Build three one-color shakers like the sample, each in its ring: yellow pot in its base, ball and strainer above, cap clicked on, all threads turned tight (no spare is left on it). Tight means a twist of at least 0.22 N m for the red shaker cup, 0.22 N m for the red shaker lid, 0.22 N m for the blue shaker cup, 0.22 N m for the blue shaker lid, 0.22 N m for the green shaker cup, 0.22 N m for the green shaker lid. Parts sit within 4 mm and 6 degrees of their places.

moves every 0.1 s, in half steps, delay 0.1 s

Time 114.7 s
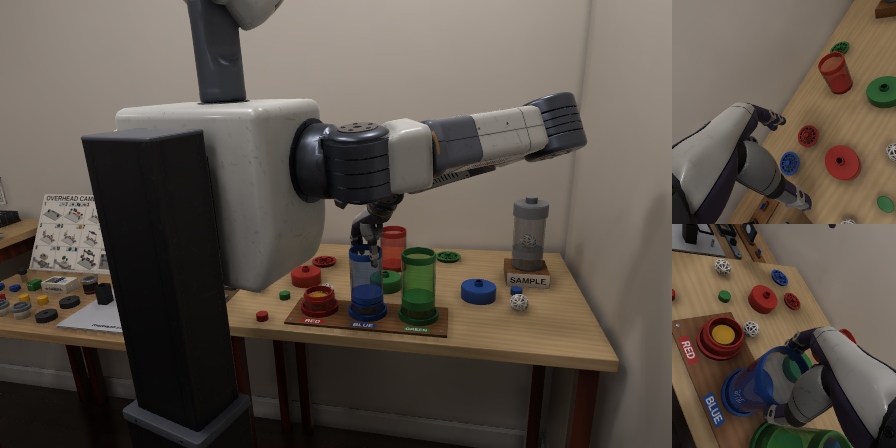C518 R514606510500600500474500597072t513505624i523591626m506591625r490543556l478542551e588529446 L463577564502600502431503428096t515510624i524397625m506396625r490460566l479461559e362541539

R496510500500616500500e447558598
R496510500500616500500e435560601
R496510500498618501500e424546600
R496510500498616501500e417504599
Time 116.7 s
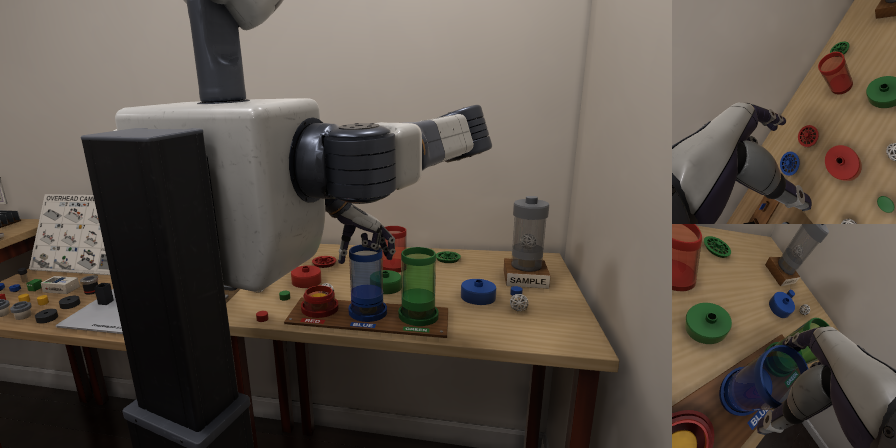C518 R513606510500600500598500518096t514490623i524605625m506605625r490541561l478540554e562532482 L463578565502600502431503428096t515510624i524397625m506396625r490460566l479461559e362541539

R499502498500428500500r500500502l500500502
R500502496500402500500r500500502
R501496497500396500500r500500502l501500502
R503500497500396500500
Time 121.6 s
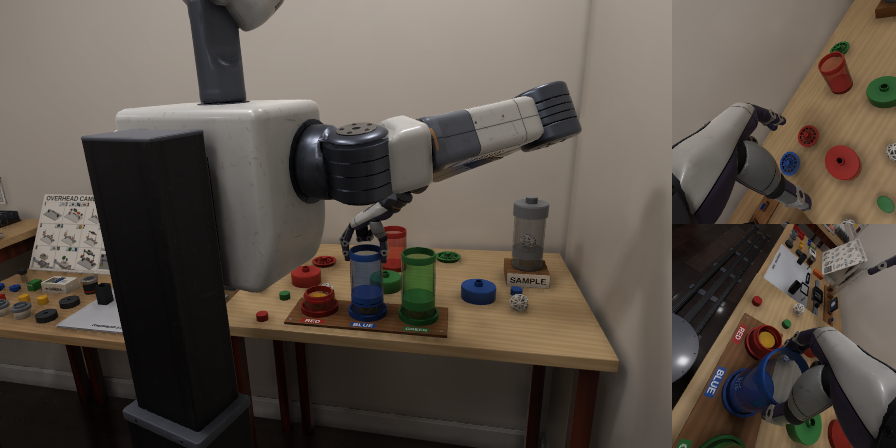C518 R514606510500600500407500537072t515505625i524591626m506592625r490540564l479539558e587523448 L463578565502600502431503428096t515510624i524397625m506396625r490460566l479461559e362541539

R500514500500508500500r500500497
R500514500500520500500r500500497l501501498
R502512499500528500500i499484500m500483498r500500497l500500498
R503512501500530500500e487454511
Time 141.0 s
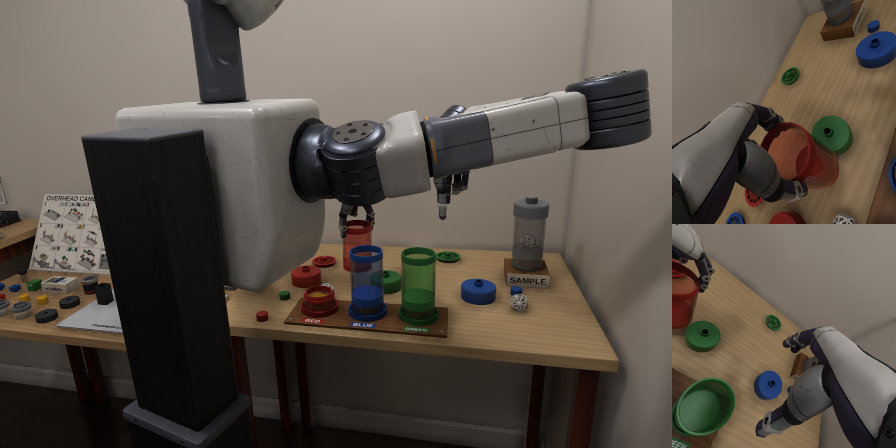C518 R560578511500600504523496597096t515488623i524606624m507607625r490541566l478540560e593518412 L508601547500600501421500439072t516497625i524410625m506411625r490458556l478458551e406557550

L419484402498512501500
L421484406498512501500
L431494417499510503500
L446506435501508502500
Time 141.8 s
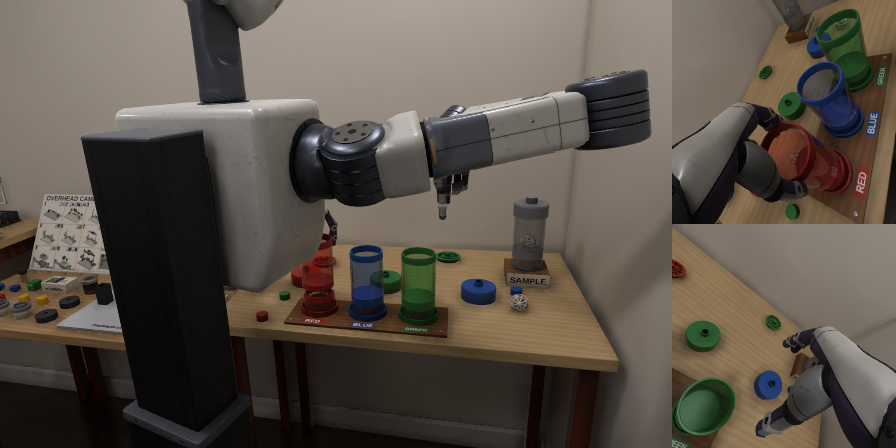C518 R560578511500600504523496597096t515488623i524606624m507607625r490541566l478540560e593518412 L483600518500600500415500448072t516497625i524410625m506411625r490458556l478458551e390559547

hold
hold
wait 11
Lt500470497
hold
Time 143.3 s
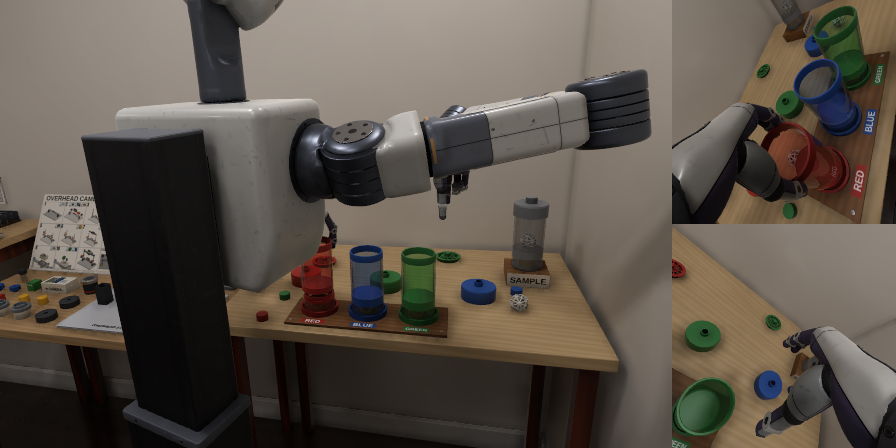C518 R560578511501600504523496597096t515488623i524606624m507607625r490541566l478540560e593518412 L483601518500600500415500448072t516497625i524410625m506411625r490457556l478458551e390560547

hold
hold
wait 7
Lt503470498
hold
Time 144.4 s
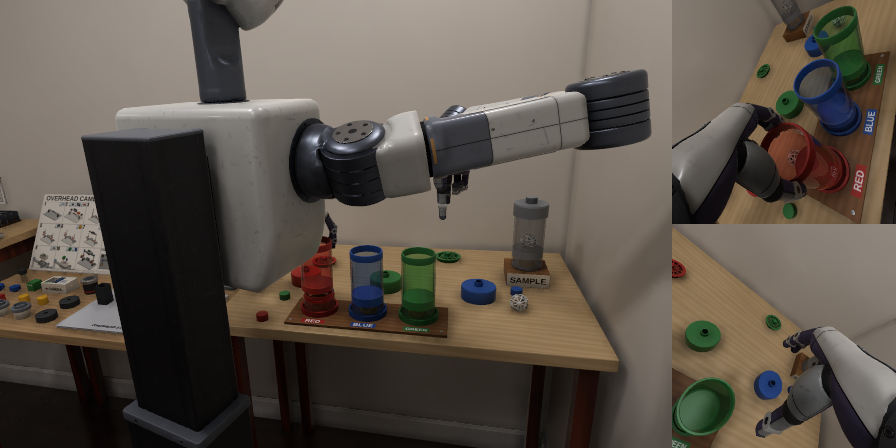C518 R560578511501600504523496597096t515488623i524606624m507607625r490541566l478540560e593518412 L483601518500600500415500448072t514497625i524410625m506411625r490457556l478458551e390560547

hold
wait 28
L500500500
L503504501
L503508501
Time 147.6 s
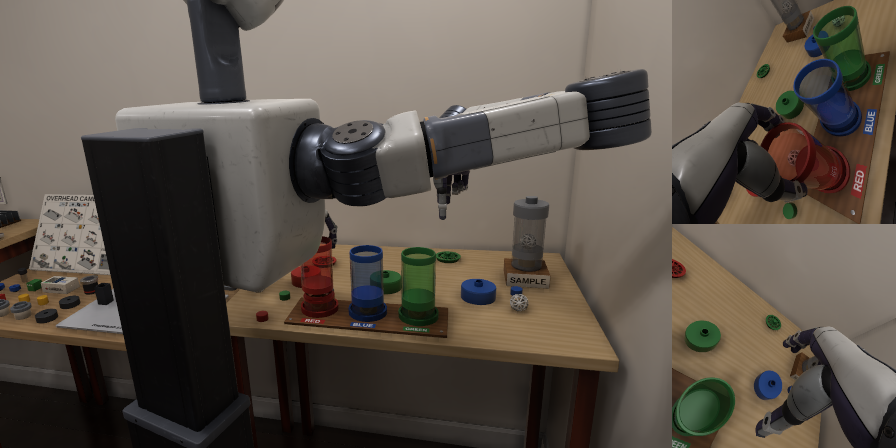C518 R560578511501600504523496597096t515488623i524606624m507607625r490541566l478540560e593518412 L483601518500600500415500448072t515497625i524410625m506411625r490457556l478458551e390560547

L503510501
L503508501
L503506501
hold
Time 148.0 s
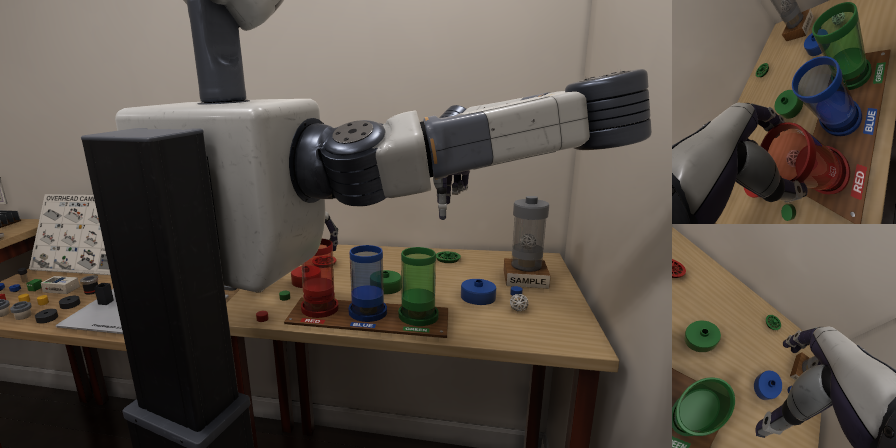C518 R560578511501600504523496597096t515488623i524606624m507607625r490541566l478540560e593518412 L484603518500600500415500448072t515497625i524410625m506411625r490457556l478458551e390561547

hold
L499500498
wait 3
Lt501470498m500514499
hold
L498502501
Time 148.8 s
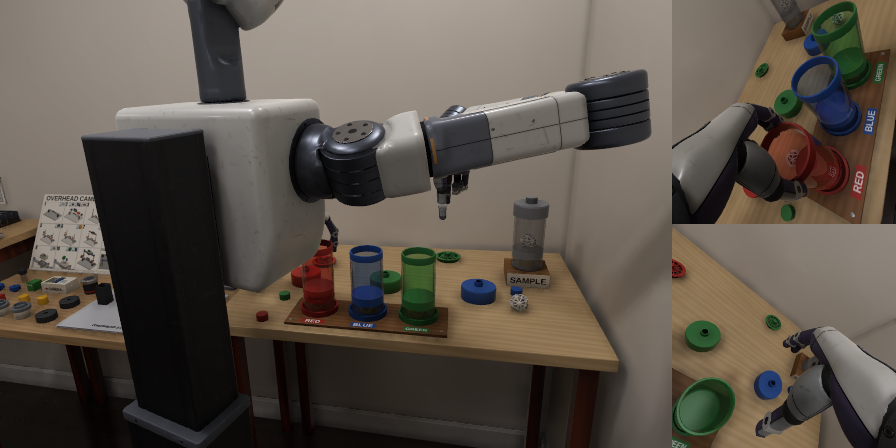C518 R560578511501600504523496597096t515488623i524606624m507607625r490541566l478540560e593518412 L484603518500600500415500448072t515497625i524410625m506411625r490457556l478458551e390561547

L498506501
L499510498
L499510498
L498508501
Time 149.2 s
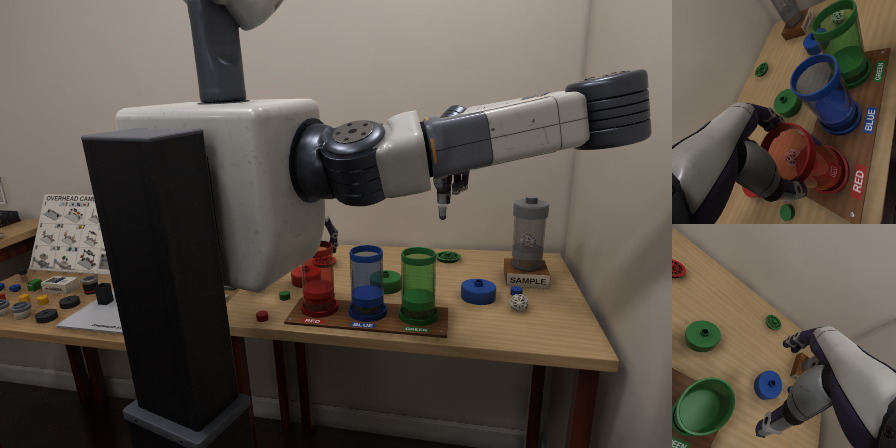C518 R560578511501600504523496597096t515488623i524606624m507607625r490541566l478540560e593518412 L484605518500600500415500448072t515497625i524410625m506411625r490457556l478458551e390561547

hold
hold
R501500502 L497504499
hold
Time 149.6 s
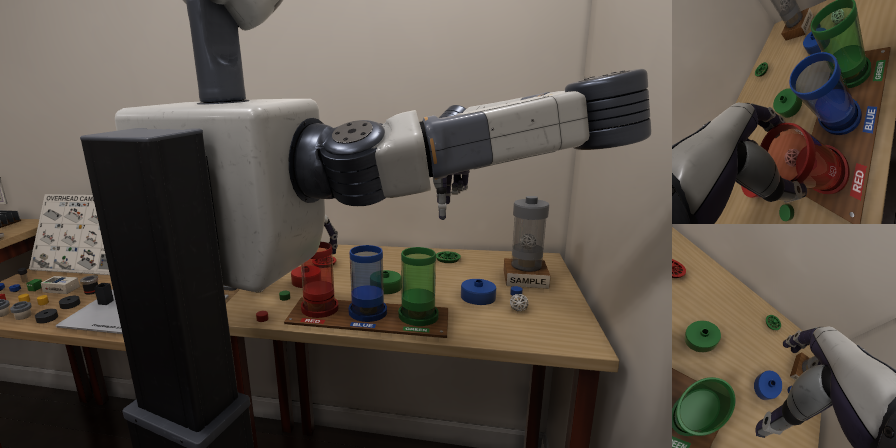C518 R560578511501600504523496597096t515488623i524606624m507607625r490541566l478540560e593518412 L483605518500600500414500448072t514497625i524410625m506411625r490457556l478458551e389562546

hold
L500504500
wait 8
L500510500
L500514500500508500500
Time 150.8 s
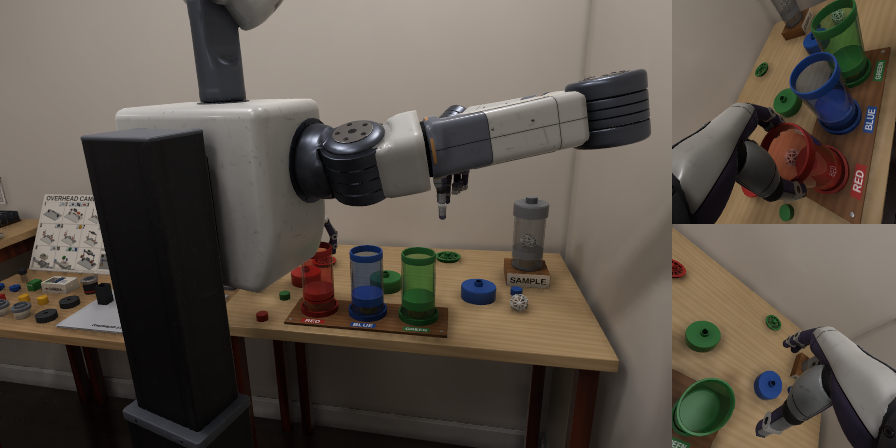C518 R560578511501600504523496597096t515488623i524606624m507607625r490541566l478540560e593518412 L483605518501600500415501448072t514497625i524410625m506411625r490457556l478458551e389562546

L499514498499544503500
L499514498500584504500t504470497e453448505
L500514500499600503500e463430509
L498514501498594501500e484436510
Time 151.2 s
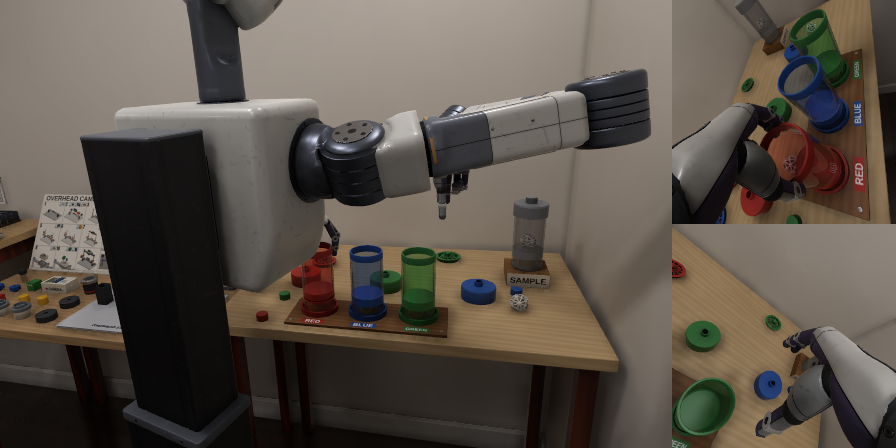C518 R560577511501600504523496597096t515488623i524606624m507607625r490541566l478540560e593518412 L484605518500600501403500475072t514497625i523410625m505411625r490457556l478458551e384557547

L500514500496588501500
L500512500499586503500
L500512500499586503500
L499512498499590503500
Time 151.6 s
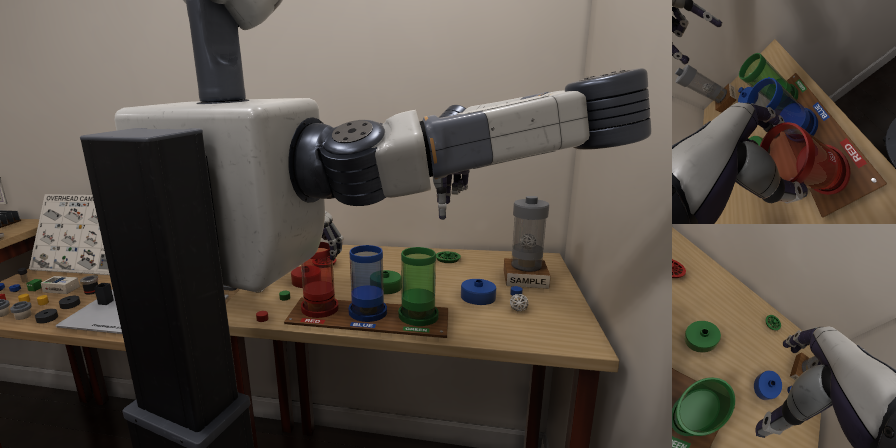C518 R560577511501600504523496597096t515488623i524606624m507607625r490541566l478540560e593518412 L484606518501600501407500536072t516498624i523410625m505411625r490457556l478458551e383546549

L499512498499600503500t501470498
L499512498499608503500
L499512498501614502500
L499512498501620502500e608512509
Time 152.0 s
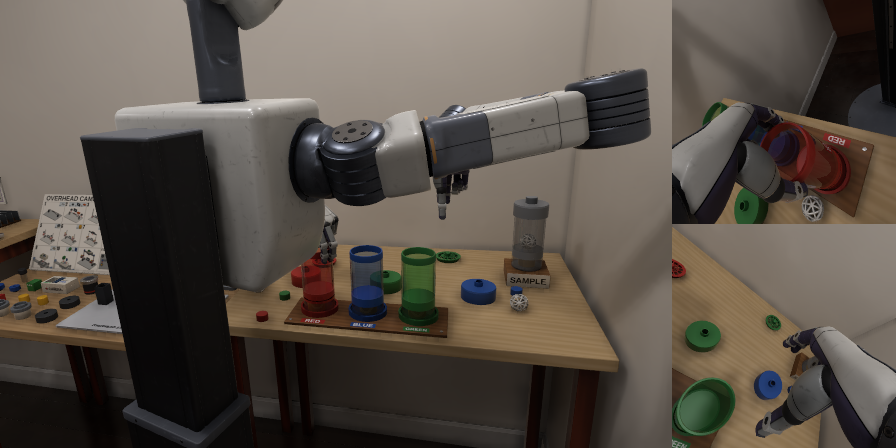C518 R560577511501600504523496597096t515488623i524606624m507607625r490541566l478540560e593518412 L484606518501600500449500586072t516498624i523410625m505411625r490457556l478458551e395547552

L499512496501622504500e615502505
L499510498501622504500e617486500
L499510498501620502500t500469498e611480493
L497510499503622501500e602478488
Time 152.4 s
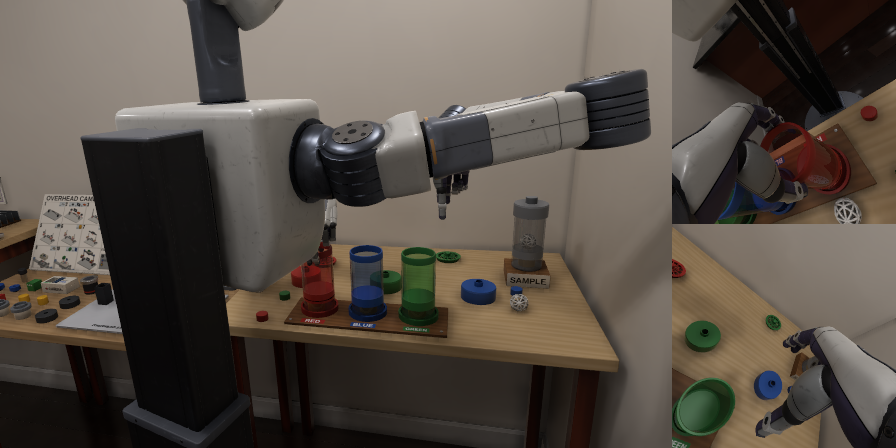C518 R560578511501600504523496597096t515488623i524606624m507607625r490541566l478540560e593518412 L484606517501600500529500596072t516498624i523410625m505412625r490457556l478458551e416547553

L497510499503622501500e594466484
L499510498503612501500e586436483
L500510500501572502500e557444487
Le525474493
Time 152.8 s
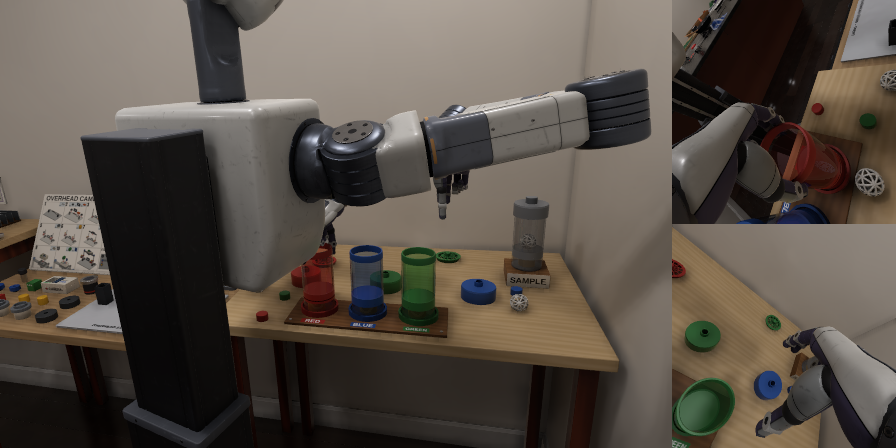C518 R560577511501600504523496597096t515488623i524606624m507607625r490541566l478540560e593518412 L484606517500600500589500545072t516498624i524410625m506412625r490457556l478458551e435539550

hold
Lt499469498
hold
hold
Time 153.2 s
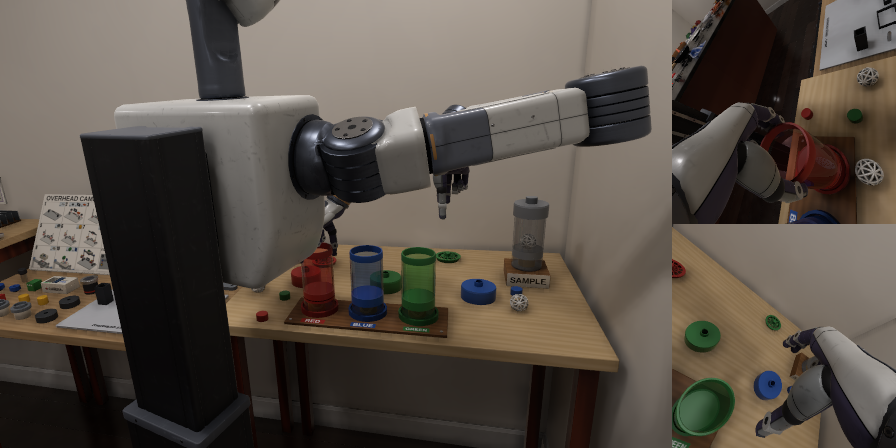C518 R560577511501600504523496597096t515488623i524606624m507607625r490541566l478540560e593517413 L484606517499600500594501533072t515498624i524410625m506411625r490457556l478458551e438535549

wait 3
L500504500t499475499i499512500m501510499
L500500500t500491500i500505500m500504500
L500500500t500501500i500499500m500499500
Lt500503500i500497500m500497500
Lt500505500i500495500m500496500
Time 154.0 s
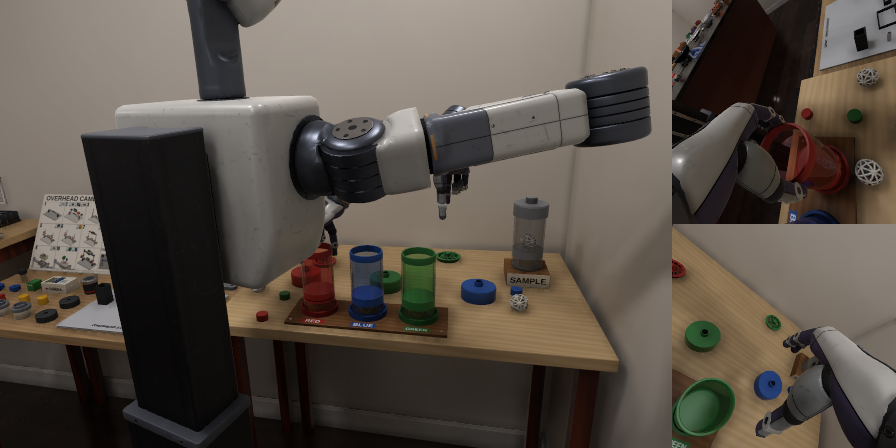C518 R560578512501600504523496597096t515488623i524606624m507607625r490541566l478540560e593517413 L484606517499600500594501533075t515499624i524409625m506410625r490457556l478458551e438535549

Lt500511499i500488500m500486500r500501502l500501501
L500498500t500509499i500490500m500488500r500502506l501502505
L500498500500494500500t500505500r500501505l500502504
L500498500500454500500m500499500r500501503l501502506
